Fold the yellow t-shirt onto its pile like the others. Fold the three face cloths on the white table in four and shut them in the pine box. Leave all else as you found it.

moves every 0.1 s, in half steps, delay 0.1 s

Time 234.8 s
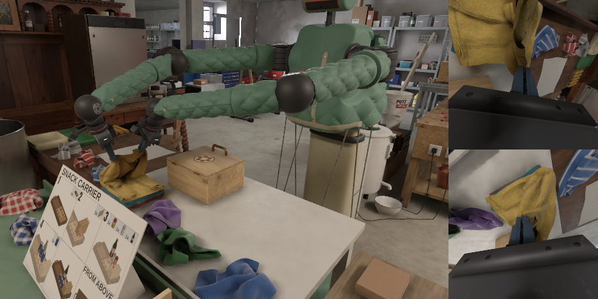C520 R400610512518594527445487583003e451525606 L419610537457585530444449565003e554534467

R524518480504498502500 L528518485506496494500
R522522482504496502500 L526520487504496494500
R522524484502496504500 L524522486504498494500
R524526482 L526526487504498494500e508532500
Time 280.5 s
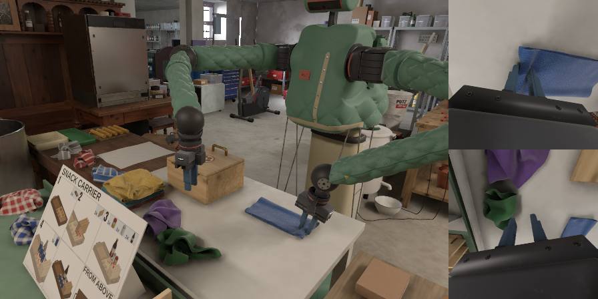C520 R476613464500600500539500592030e460521586 L573654466485598514428480566019e681531423

L502500502500500498497
hold
L502500500498500500497
L502500500498500500500
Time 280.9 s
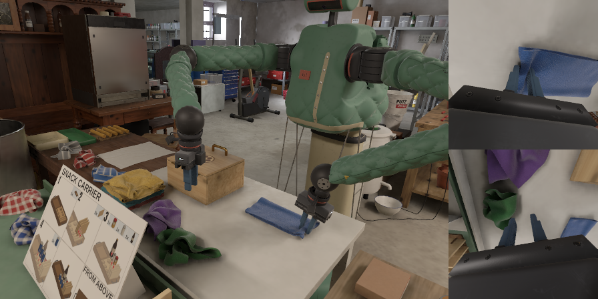C520 R476613464500600500539500592030e460521586 L573654466485598514428480566017e680531423

hold
hold
L502500502498500498492
L502500502498500498492
L502502502500500500494
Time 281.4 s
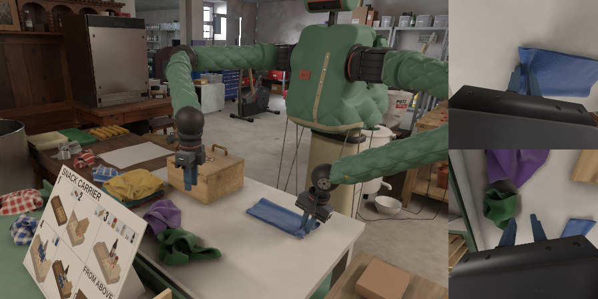C520 R476613464500600500539500592030e460521586 L573654466485598513428480567013e681531423

L502502502500500500494
L502500502498500498494
hold
hold
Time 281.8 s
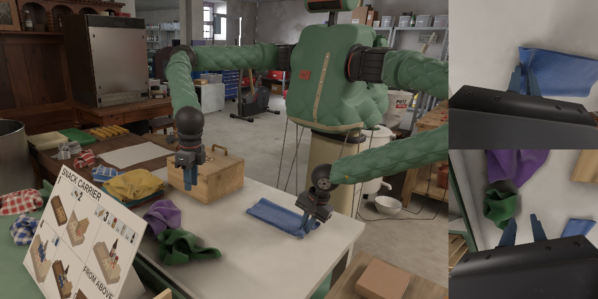C520 R476613464500600500539500592030e460521586 L573654466485598513428480567011e681531423

L494482510496500496500
L484462518494500494500
L478454524492500490500
L476454524490500488500
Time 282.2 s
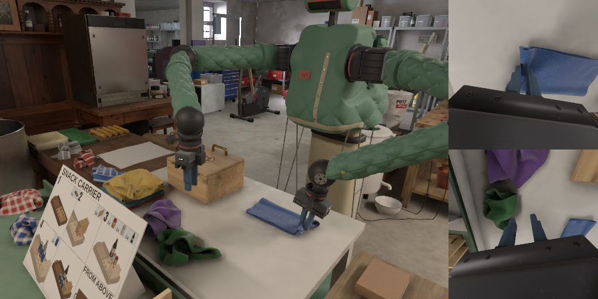C520 R476613464500600500539500592030e460521586 L571650468487599511428483567011e678530422

L475454527488500488500e428480491
L475458527488500486500
L475460529488500486500
L473462529488500486500
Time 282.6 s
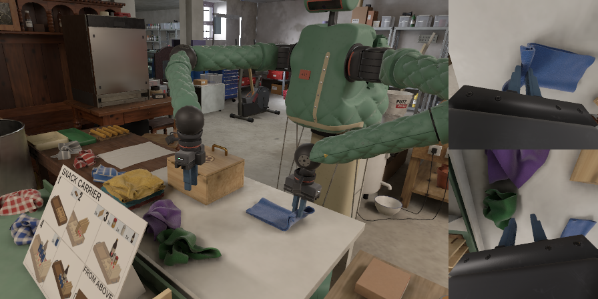C520 R476613464500600500539500592030e460520586 L565641473496600503427496568011e666526421

L471464531488500486500
L471466531486500484500
L469474533486500484500e396486506
L467484535486500484500e388490510
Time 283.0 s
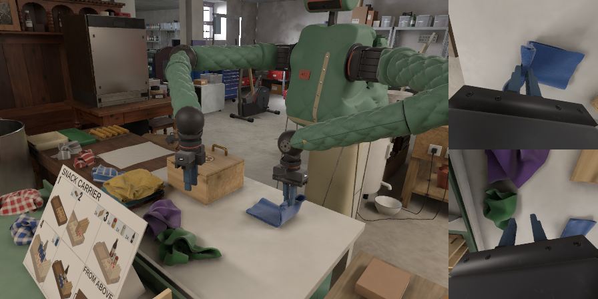C520 R476613464500600500539500592030e460520586 L559634479507600493427510567011e649522420

L467496535484500484500e386498516
L465504537484500484500e382504522
L467514535486500484500
L469522533486500484500
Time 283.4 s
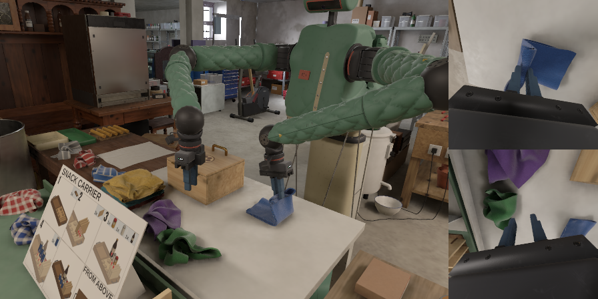C520 R476613464500600500539500592030e460520586 L551633486519597482429526565011e626521423

L471526531486500484500
L475524529488500486500
L484512518492500492500
L494502508
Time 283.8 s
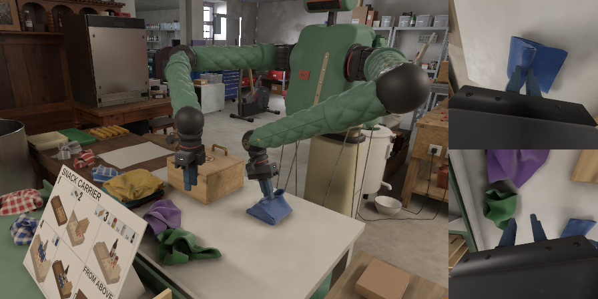C520 R476613464500600500539500592030e460520585 L545638492530591473433541562012e605525430

hold
hold
hold
hold
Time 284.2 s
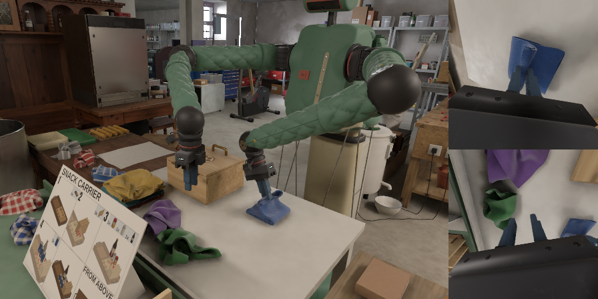C520 R476613464500600500539500592030e460520585 L544639493531591471433542561012e603525431

hold
hold
L490512514496500494500
L478530524492500490500
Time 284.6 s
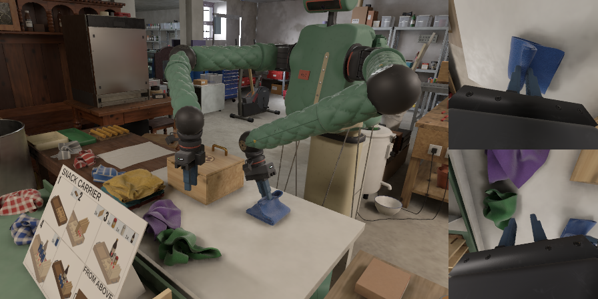C520 R476613464500600500539500592030e460520586 L544639493531591472433542561012e602525431

L475540529490502490500e427532537
L476536522e443528533
L486522516496500498500e468522519
hold
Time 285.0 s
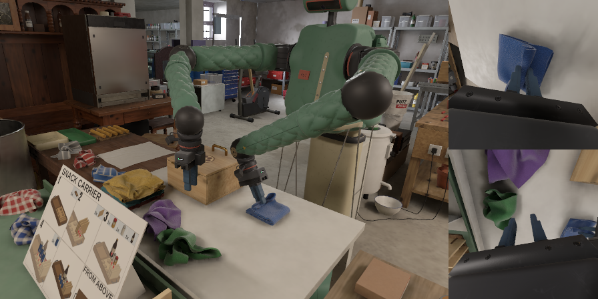C520 R476613464500600500539500592030e460520585 L539647498536587466436549559012e590531437

hold
hold
hold
hold
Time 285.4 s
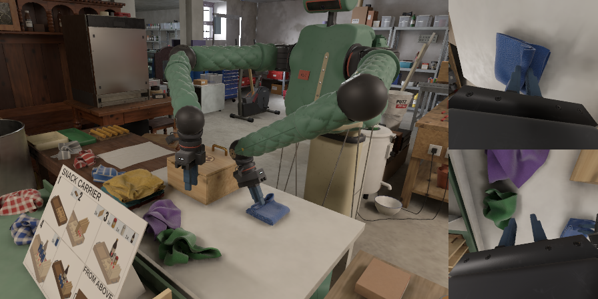C520 R476613464500600500539500592030e460520585 L538648498536587466436550559012e589531438

L500496502500500500524
L500492504
hold
hold
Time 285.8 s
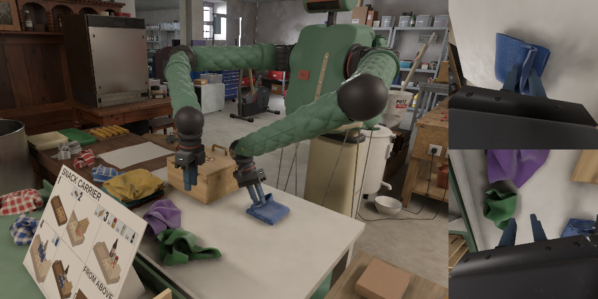C520 R476613464500600500539500592030e460520585 L538648498536587466436550559035e589531438

L500498502
hold
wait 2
L492488510
L484478518
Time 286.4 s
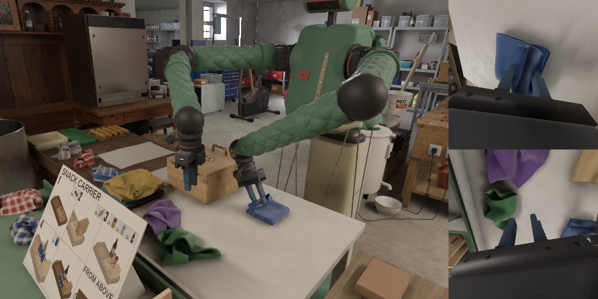C520 R476613464500600500539500592030e460520585 L538647498536587466436550559036e589531438

L480470520502500502500
L482466520504500504500
L484456518506500506500
L486450512508502508500e514474490
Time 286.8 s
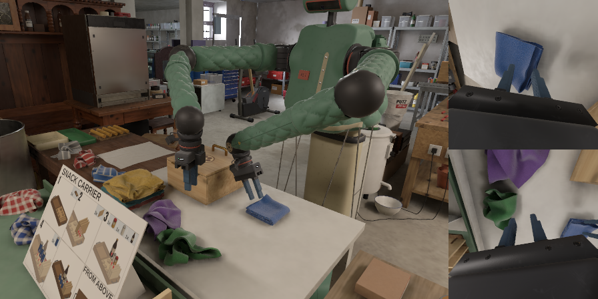C520 R476613464500600500539500592030e460520585 L534642502535588467435548560036e587529439

L486448486512508512500
L483450460516514512500
L481450444520520512500
L479448434520522514500
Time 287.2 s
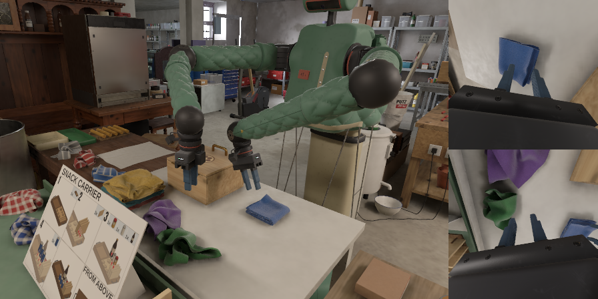C520 R476613465500600500539500592030e460520585 L531631499526593474436537567036e595522434

L481452434520522514500e579480468
L481450434520524514500e577478472
L479450436520524514500
L481450440518522512500
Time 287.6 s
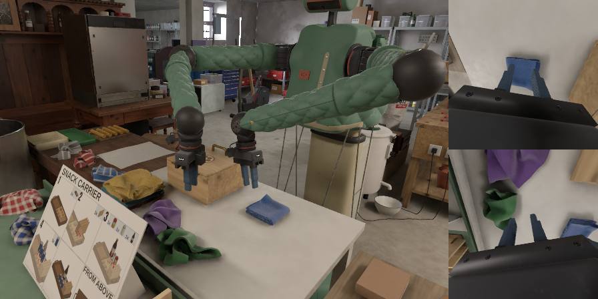C520 R476613464500600500539500592030e460520585 L526621484513598486446519582036e614516427

L489470464510512508500
hold
L498498502500500500500
L500498504
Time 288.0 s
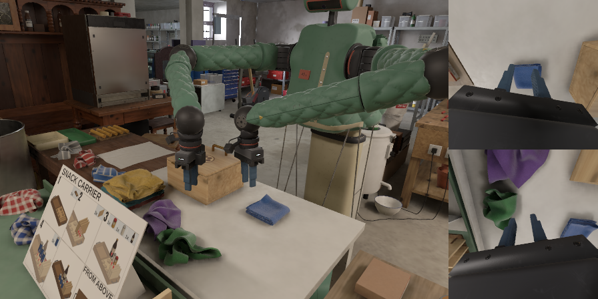C520 R476613464500600500539500592030e460520586 L523614475506600494454508589036e625514424

L500498500500502500492
L496504480500516502500
L489510458500528504500
L487512450500534504500
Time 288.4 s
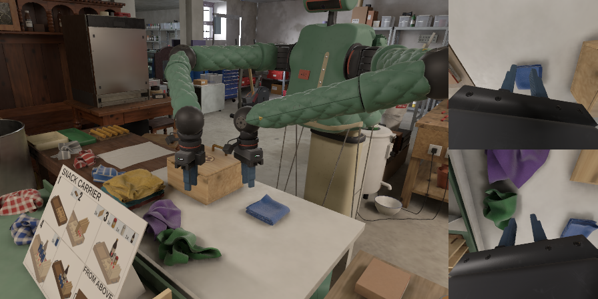C520 R476613464500600500539500592030e460520586 L523615473505600494459508591028e626515424

L485512448498536504500e500508500
L483512448498536506500e500510500
R500496504 L483510450500536506500e506510498
L485510450500536506500
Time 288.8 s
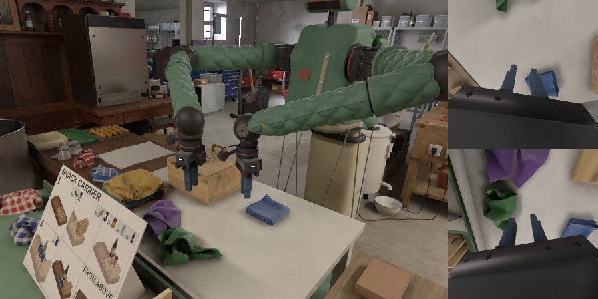C520 R476613464500600500539500592030e460520586 L519619461500600493484507598028e629516423

L485512450498534506500
L483516452496534504500
L481514460496534502500
L479516470496534502500
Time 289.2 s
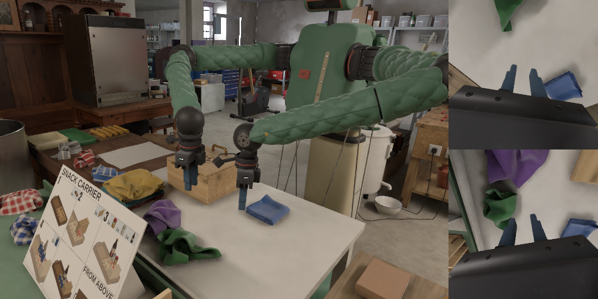C520 R476613464500600500539500592030e460520586 L516622449495600493511507599028e631517422

L477518474494536500500
L478518476492536500500e464514507
L478518476492534502500e464512507
L477520474492534502500
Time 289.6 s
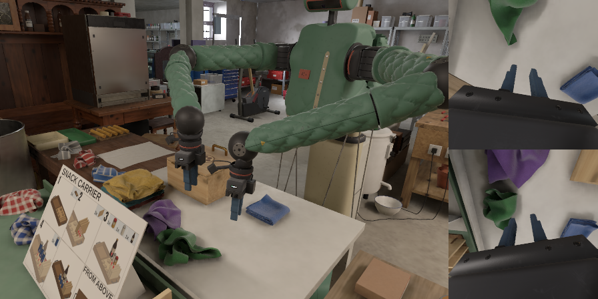C520 R476613464500600500539500592030e460520586 L511627443493599492537511592028e628519423

L475518474492536500500
L477518474492536500500
L480518478492532500500
L488510488496520500500
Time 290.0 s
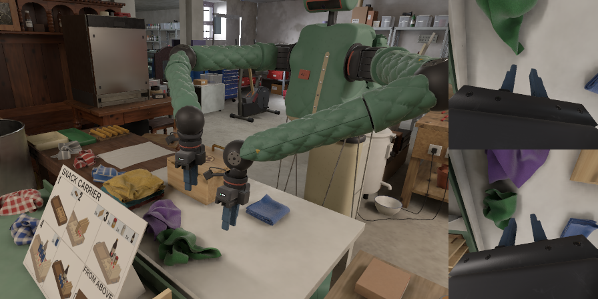C520 R476613464500600500539500592030e460520586 L506632437489599489560515578028e625521424

hold
L500496502
hold
R498500498
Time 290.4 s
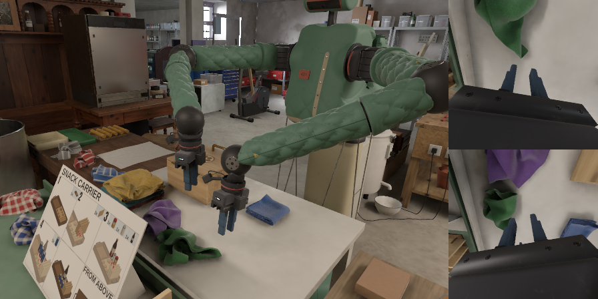C520 R476613464500600500539500592030e460520586 L504634435488599488567517572028e623522424

R484520476504508494500
R469540453508516488500
R463552441510520486500
R461552439508520486500
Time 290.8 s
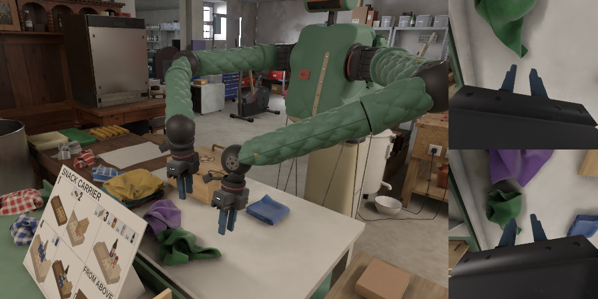C520 R472619457506600504545494589030e464526579 L504633435488599488567517573028e623522424

R463548443508518488500
R467540451508516490500
R475530464506514492500
R484518480502510494500
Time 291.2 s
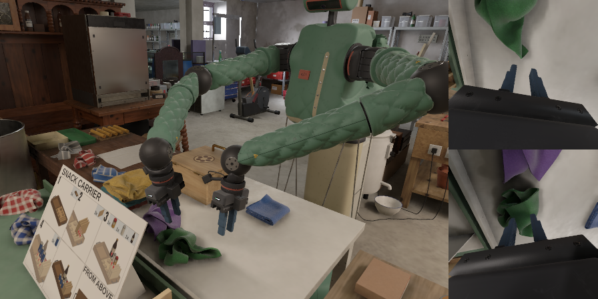C520 R464630444517598509556482581030e478539562 L504634435488599488567517573028e623522424

R490512488502506496500
R490512488502506498500
R494512490502506498500
R498506498502504498500
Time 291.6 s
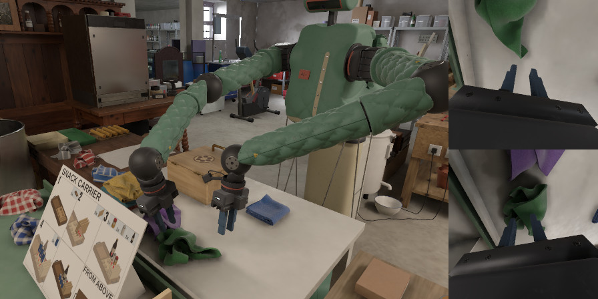C520 R461633439522597510559478578030e488545552 L504633435488599488567517572028e623522424

hold
hold
hold
R500494514492492502496 L508492500
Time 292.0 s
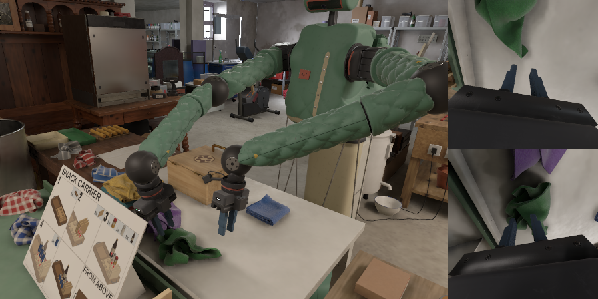C520 R460634438523597511560477577030e494547548 L504634435488599488567517573028e623522424

R500494514484482502500 L516488496
R498492516482478500500 L520486494502500498500
R498492512480476500500 L520484496e500498498
R496492512478474500500 L524484494502500498500
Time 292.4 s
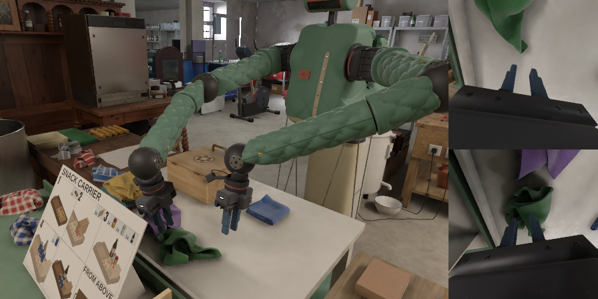C520 R460634440521598503549486586026e485545556 L507632433489599489567516573028e626521423

R498490512478474500500 L524486492502500496500
R498490512476474500500 L524484492504500496500
R498492514478474500500e488512520 L522484494
R498492516478474500500 L524484492502500498500
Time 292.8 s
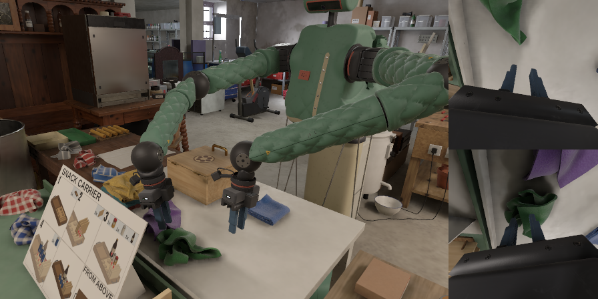C520 R459633442521597491531502595026e475545567 L512629431491599491567513573028e631519422

R498490512478472500500 L524486492502500498500
R498492514478472498500 L524486494502500498500
R500490512478472498500 L524484492502500496500
R498492514478474500500 L524484492502500496500
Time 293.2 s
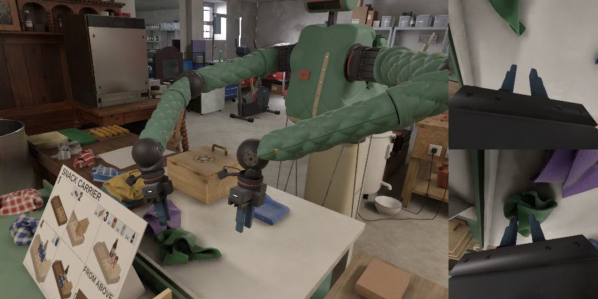C520 R459632444524595480510518598026e468545576 L517626429492599493567511573028e636518422

R498494512478472502500 L524486494504500498500
R498498510480472502500 L526486491504500498500
R500502506482472502500 L528486489
R500502504482470504500 L528484491502500498500
